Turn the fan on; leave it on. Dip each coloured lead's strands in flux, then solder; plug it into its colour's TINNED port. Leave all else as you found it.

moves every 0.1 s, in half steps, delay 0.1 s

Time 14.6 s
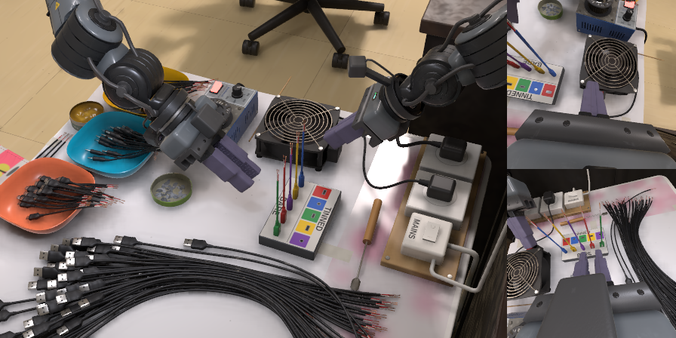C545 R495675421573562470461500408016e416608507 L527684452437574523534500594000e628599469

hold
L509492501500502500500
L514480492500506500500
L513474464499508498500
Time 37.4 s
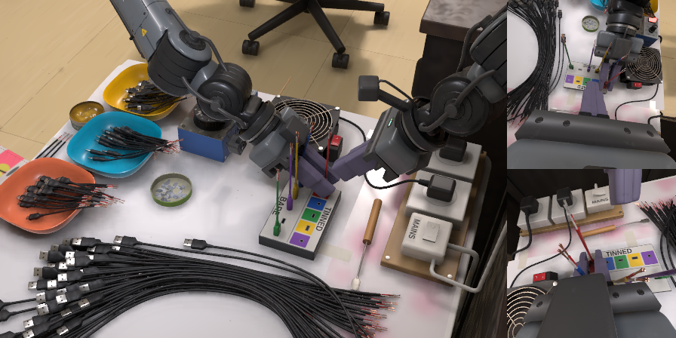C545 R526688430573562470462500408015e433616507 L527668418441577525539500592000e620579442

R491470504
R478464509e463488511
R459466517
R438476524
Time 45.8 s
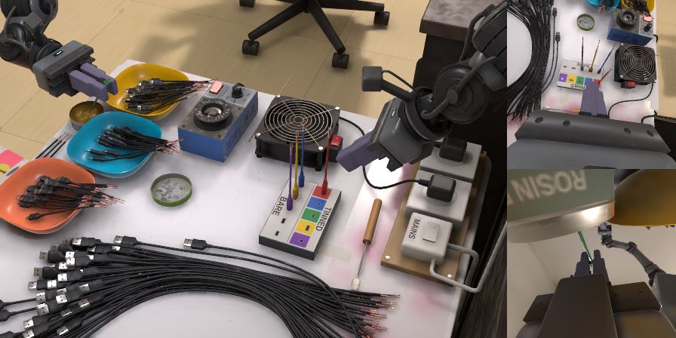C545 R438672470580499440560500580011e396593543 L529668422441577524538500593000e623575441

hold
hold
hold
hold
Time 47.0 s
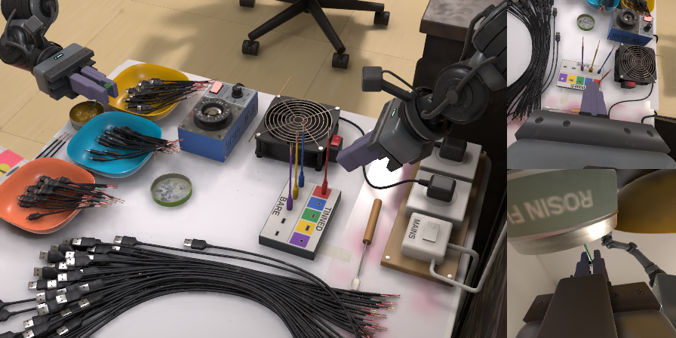C545 R438673470580500439561500580011e396593543 L529668422441577524538500593000e623575441

R499484498
R501466497
R512442493
R532424489
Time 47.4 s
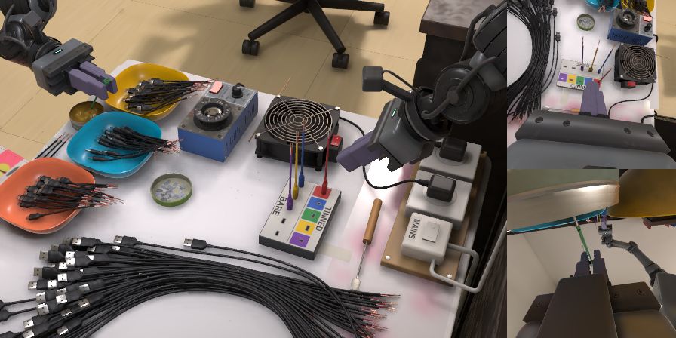C545 R438669470579500439561500579011e394590543 L529668422441577524538500593000e623575441

R569430484500496500500
R601448477
R619464474500496500500 L504500498
R622474475500494500500
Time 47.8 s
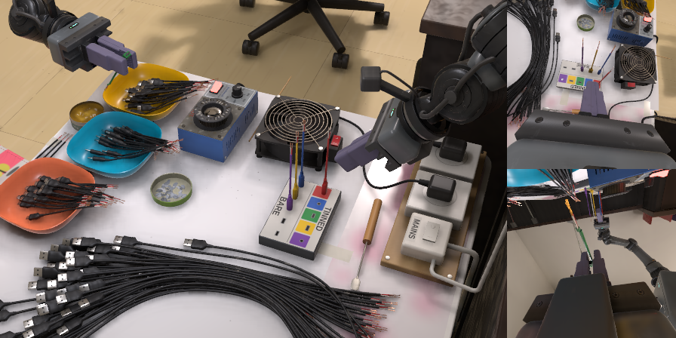C545 R452655466580500441559500580011e387580542 L528668422441577524538500592000e623575441

R619486474500494500500
R617498473500494500500
R612502473500494500500
R600506476500494500500
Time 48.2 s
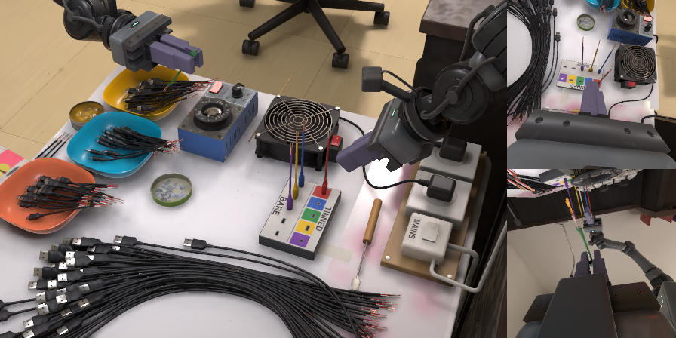C545 R478651460583500444556500583011e391587537 L528668422441577524538500592000e623575441

R568520482
R536534492
R513536499
R503530501
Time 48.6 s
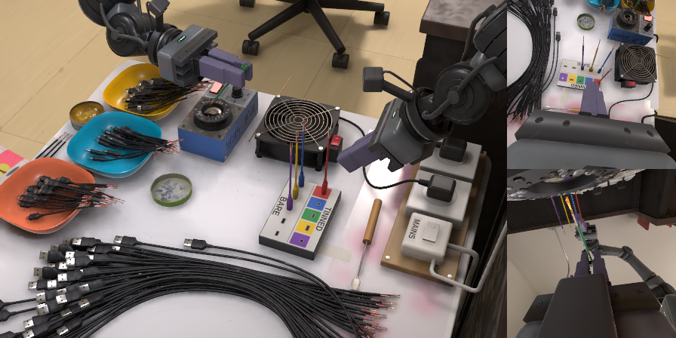C545 R495655456584500446554500584011e398597532 L529668422441577524538500593000e623575441

R500518500
R499506498
hold
hold
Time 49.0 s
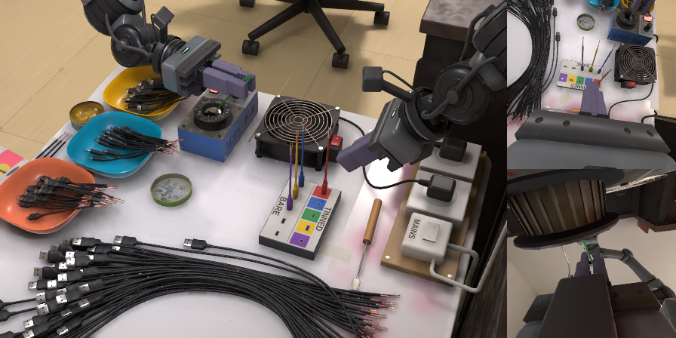C545 R495660456584500446554500584011e400599531 L529668422441577524538500593000e623575441

hold
hold
hold
hold
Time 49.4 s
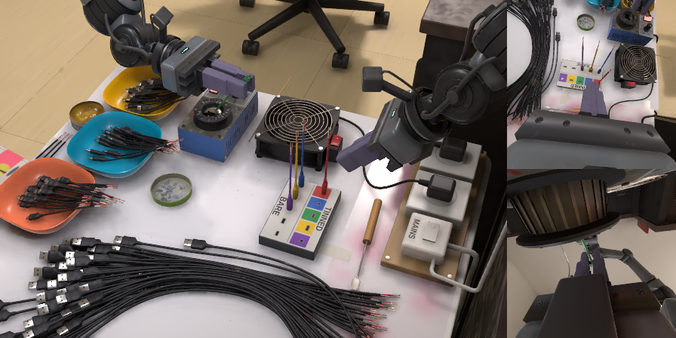C545 R495660456584500446554500584011e400599531 L529668422441577524538500593000e623575441

hold
hold
hold
hold
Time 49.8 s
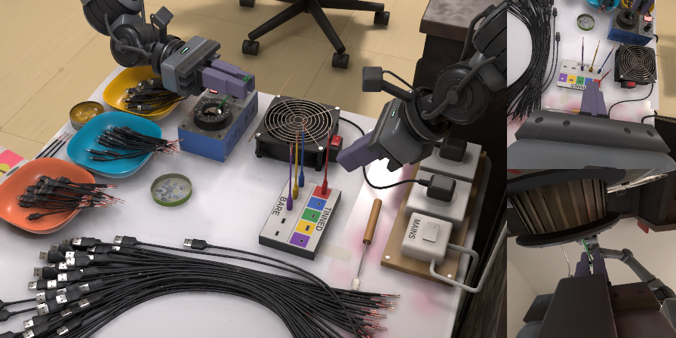C545 R495659456584500446554500584011e400599531 L529668422441577524538500593000e623575441

hold
hold
hold
R500484500
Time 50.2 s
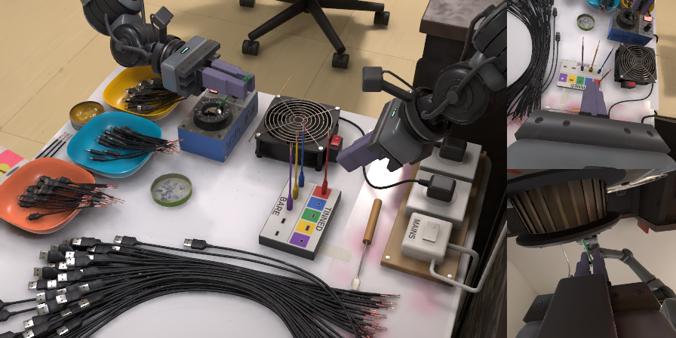C545 R495660456584500446554500584011e400599531 L529668422441577524538500593000e623575441

R499468498504500498500
R498462490521500493500
R499464481544500486500
R499468472572502474500
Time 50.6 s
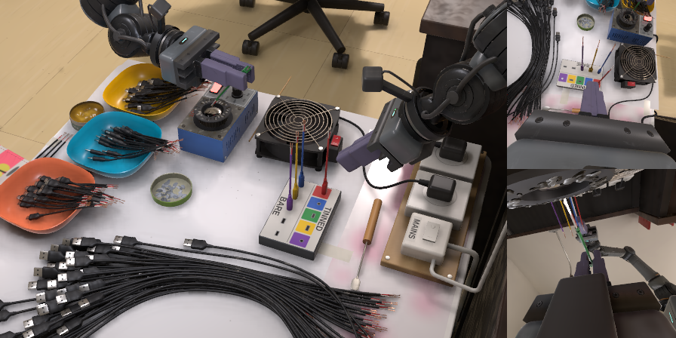C545 R495654455584502446554492584011e397596532 L529668422441577524538500593000e623575441

R501474465591506469500
R502486464600510465500
R503496466604512463500e495494478
R506500467605516465500e500498474
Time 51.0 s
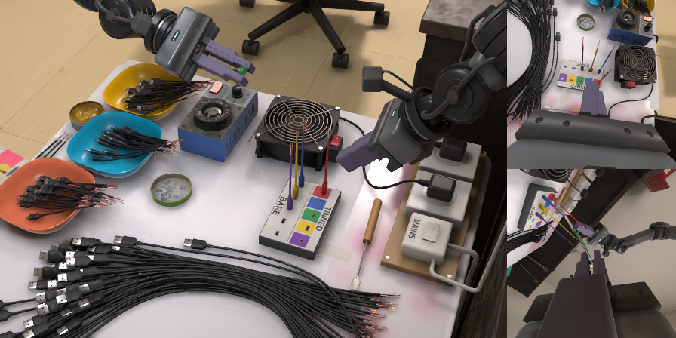C545 R495649448584517448548433557011e394592531 L529668422441577524538500593000e623575441

R508500466604520468500e503502475
R507500469604526470500
R507500469602530470500
R506500467601534473500
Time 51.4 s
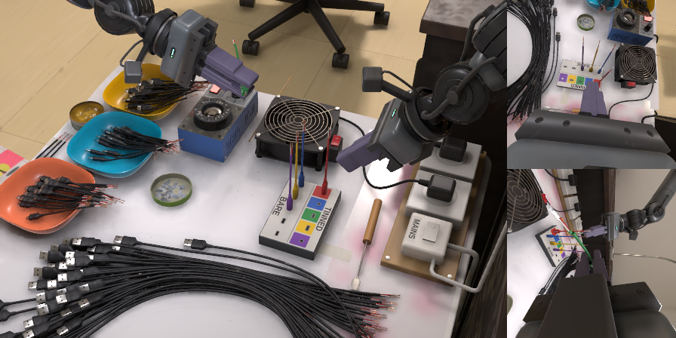C545 R496649441583533455528406483011e395593525 L529668422441577524538500593000e623575441

R506502467600538476500
R506500467599544478500
R508500468596546480500
R522500465586546484500
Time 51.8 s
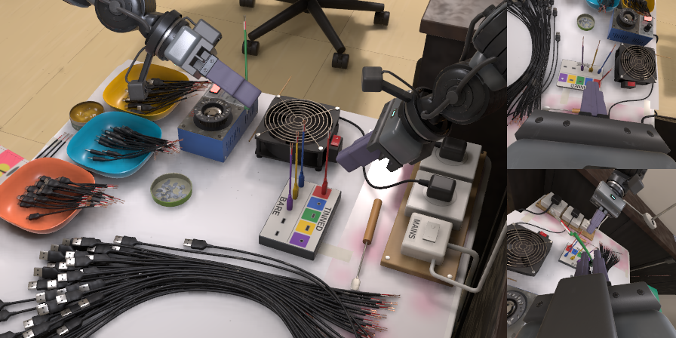C545 R497649434579548463496443418011e398596518 L529668422441577524538500593000e623575441

R540502460573542489500
R562504457550530494500
R578506459527516497500
R571518468513508499500
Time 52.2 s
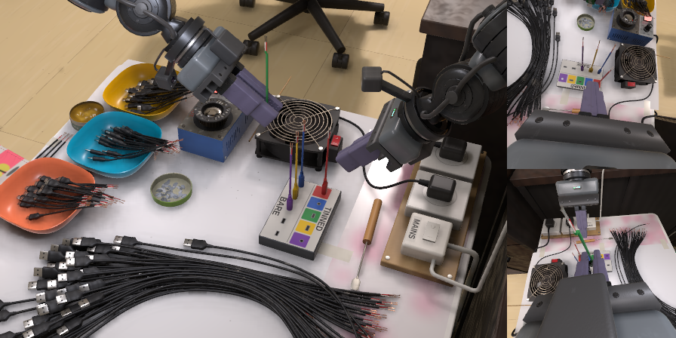C545 R506649425574560469466494406011e409602505 L529668422441577524538500593000e623575441

R554532478507506501500
R530536488
R513532495
R502520499
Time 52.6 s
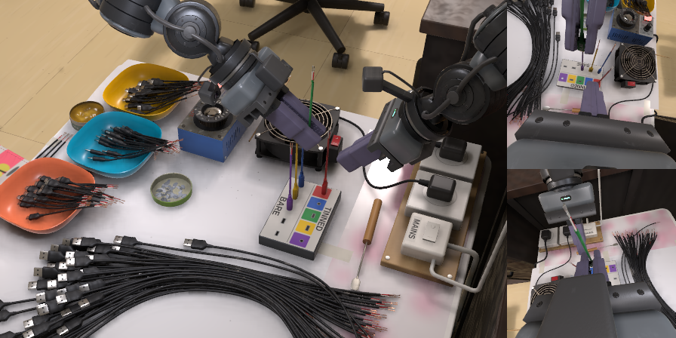C545 R518655419573562470462500408011e420606498 L529668422441577524538500593000e623575441

R500506500
hold
hold
hold
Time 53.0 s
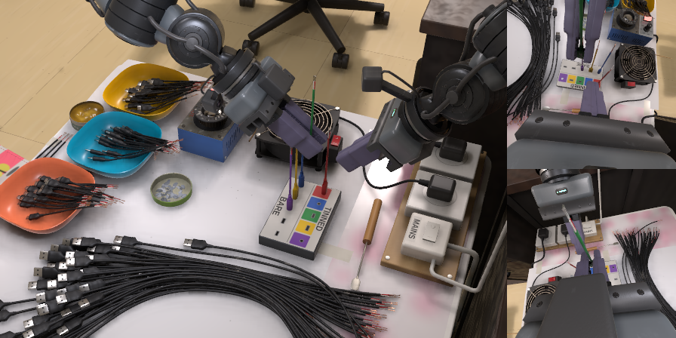C545 R518658419573562470462500408011e421607498 L529668422441577524538500593000e623575441

R499512498
R499526498
R500540500
R500552500
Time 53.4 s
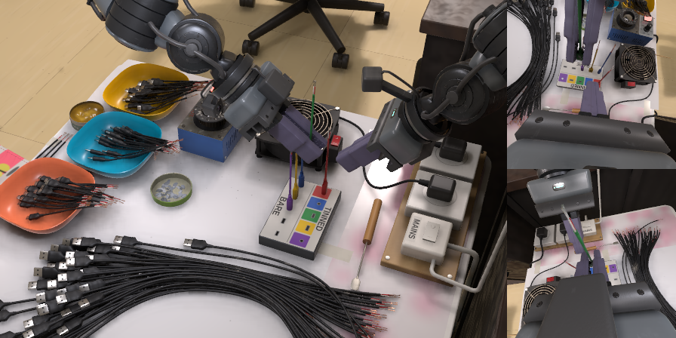C545 R518660419573562470462500408011e422608498 L529668422441577524538500593000e623575441

R499570498
R502582499
R509576496
R513562495
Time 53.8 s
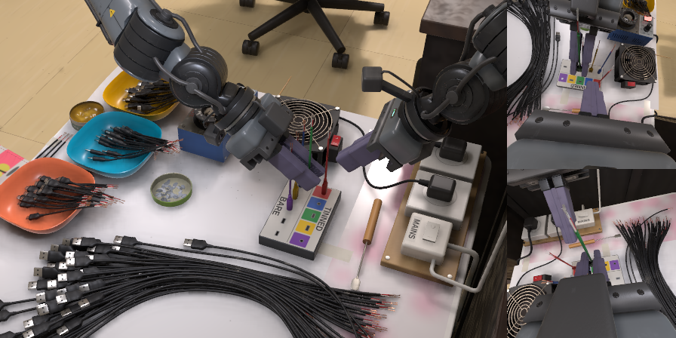C545 R519675419573562470462500408011e427610498 L529668422441577524538500593000e623575441

R511542495
R506528498
R502514499
R500506500
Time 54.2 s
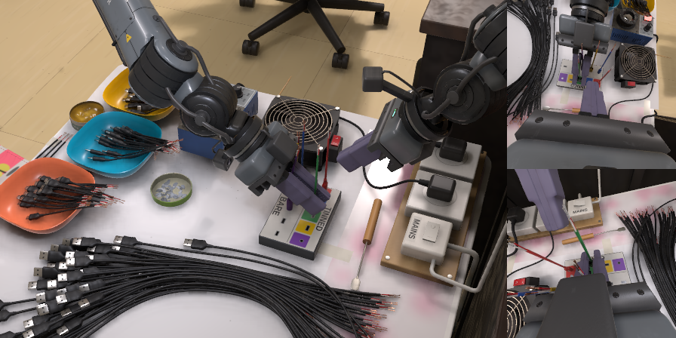C545 R521685418573562470462500408011e433612496 L529668422441577524538500593000e623575441

hold
hold
hold
hold
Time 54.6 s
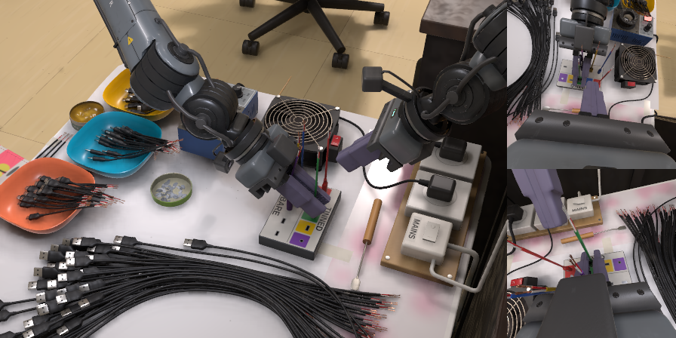C545 R521686418573562470462500408011e433612496 L529668422441577524538500593000e623575441

hold
hold
hold
hold
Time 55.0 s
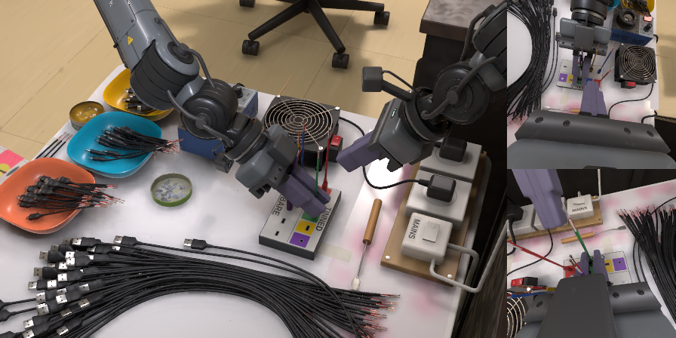C545 R521686418573562470462500408011e433612496 L529668422441577524538500593000e623575441

hold
hold
hold
hold
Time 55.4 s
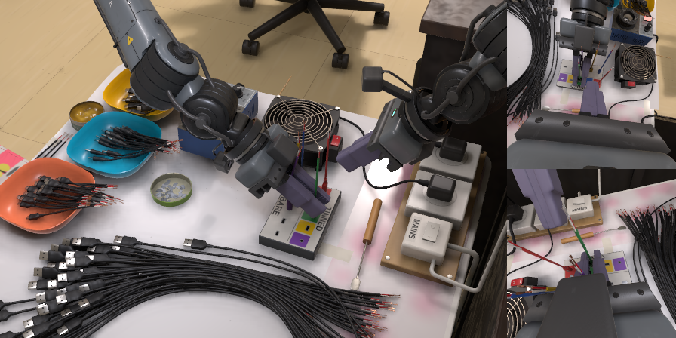C545 R521686418573562470462500408011e433612496 L529668422441577524538500593000e623575441

hold
hold
hold
hold
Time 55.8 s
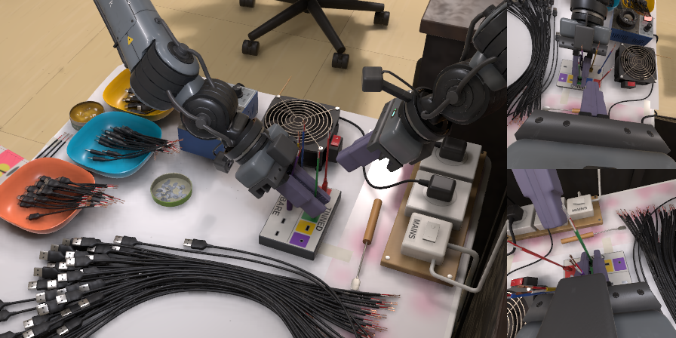C545 R521686418573562470462500408011e433612496 L529668422441577524538500593000e623575441

hold
hold
hold
hold
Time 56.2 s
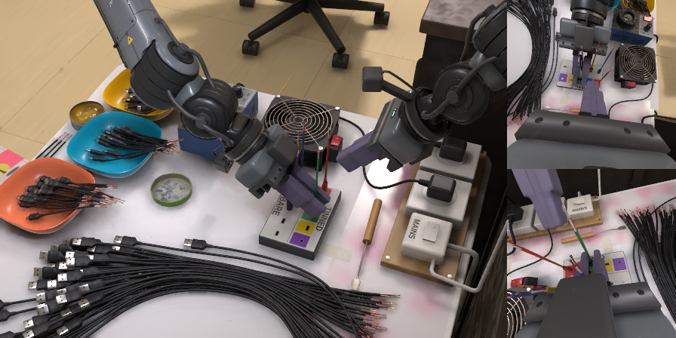C545 R521686418573562470462500408011e433612496 L529668422441577524538500593000e623575441

hold
hold
hold
hold
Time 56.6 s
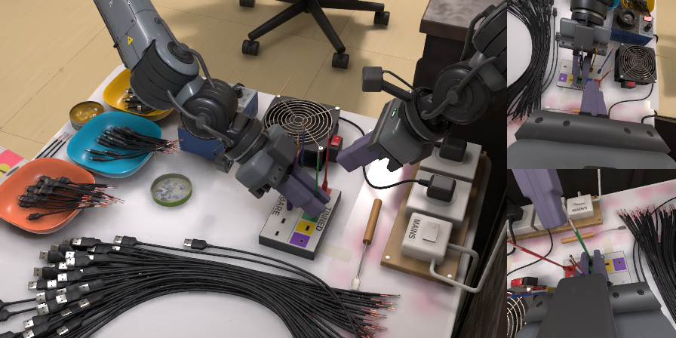C545 R521686418573562470462500408011e433612496 L529668422441577524538500593000e623575441

hold
R497504499
R497508499
R498510501
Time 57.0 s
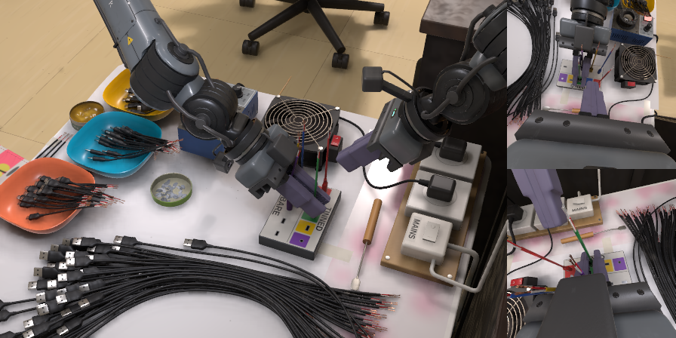C545 R521686418573562470462500408011e433612496 L529668422441577524538500593000e623575441

R498512501
R499514503
R499518503
R499520503
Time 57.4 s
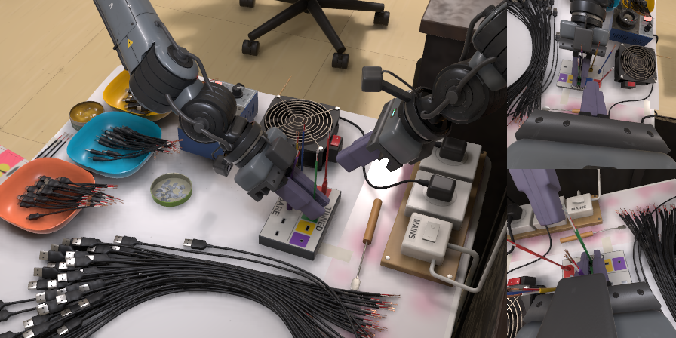C545 R521687417573561470462500408011e434612496 L528668422441577524538500593000e623575441

hold
hold
hold
R498514501
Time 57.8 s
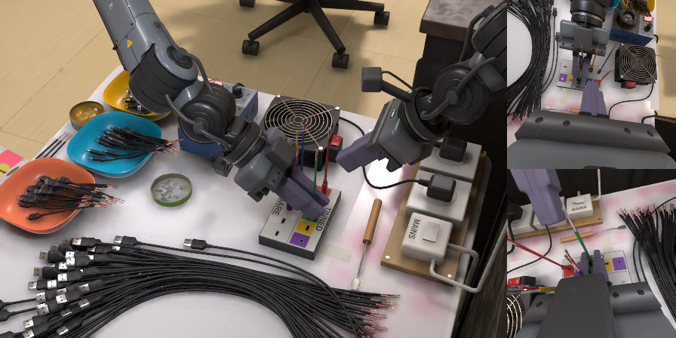C545 R521687418574560470462500407011e434612496 L529668422441577524538500593000e623575441

R498508501
R498502501
R499498503
R497496503
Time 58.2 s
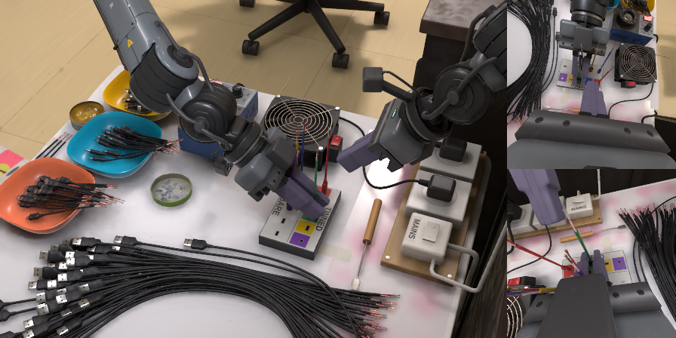C545 R521687417573561470462500408011e433612496 L529668422441577524538500593000e623575441

R495496504
R495502504
R496504502
R496508502
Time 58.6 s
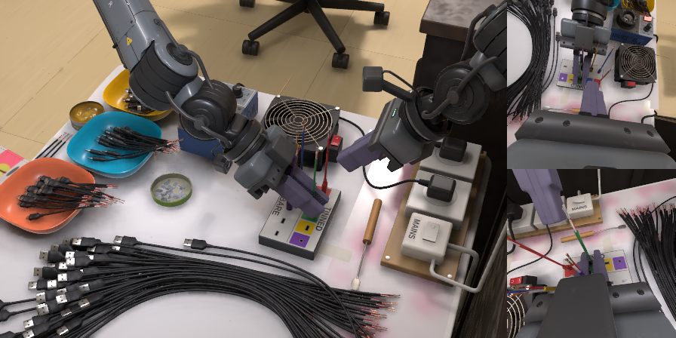C545 R521687418573561470462500408011e433612496 L529668422441577524538500593000e623575441

R494510502
R496514502
R496518502
hold
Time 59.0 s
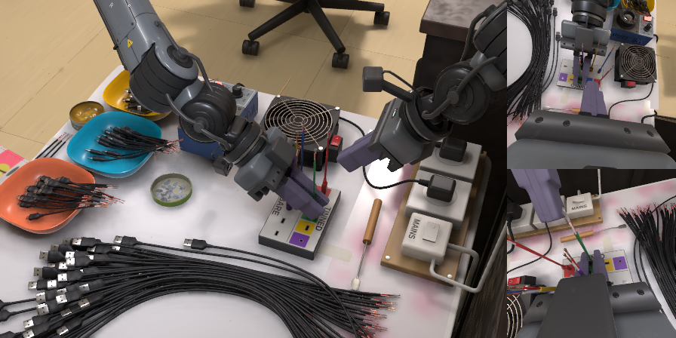C545 R521688418573561470462500408011e434612496 L529668422441577524538500593000e623575441

hold
hold
hold
R496516502
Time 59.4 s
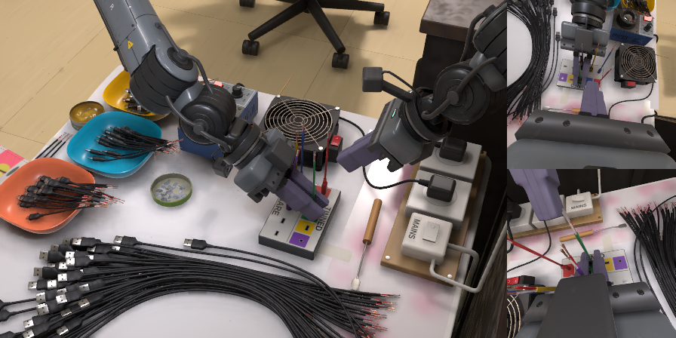C545 R521688418573561470462500408011e434612496 L529668422441577524538500593000e623575441

R498518501
R498520501
R498522501
hold
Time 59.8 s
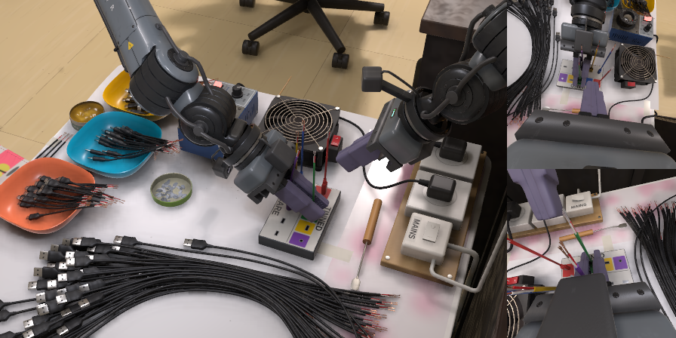C545 R521689418574561470462500407011e434612496 L529668422441577524538500593000e623575441

hold
R498516501
R498512501
R498506501
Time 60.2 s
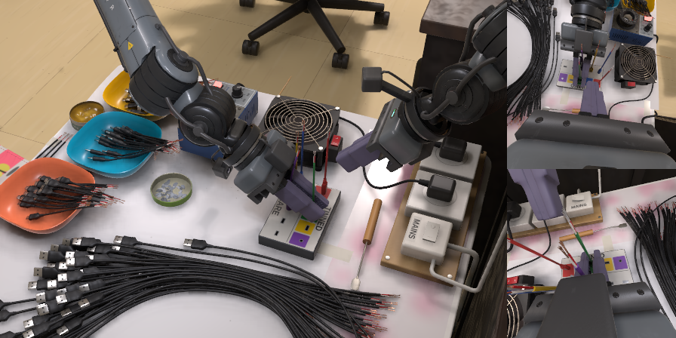C545 R521689418574561470462500407011e434612496 L529668422441577524538500593000e623575441

R498504501
R498502501
hold
hold
